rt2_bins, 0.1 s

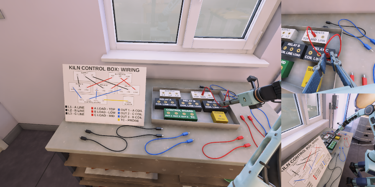R 597 -280 65, 56 25 -79, 42 -91 1, 17. Base. Camera 5 142 588, 77 6 -63, 8 -100 0

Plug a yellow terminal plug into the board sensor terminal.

0 126 127 130 128 128 128 207 128 128 128
